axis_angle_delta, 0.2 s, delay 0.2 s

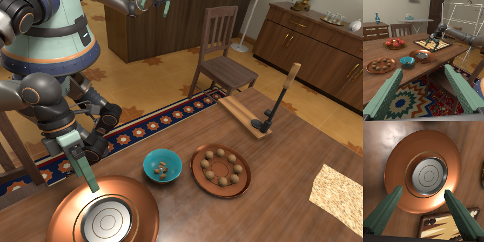R 360 -561 888, 33 -26 -91, 70 -58 42, 80. L 404 64 1112, 2 -97 -23, -98 -6 17, 80. Camera 542 -806 1362, 5 73 -69, 99 7 15

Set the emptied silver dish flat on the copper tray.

done
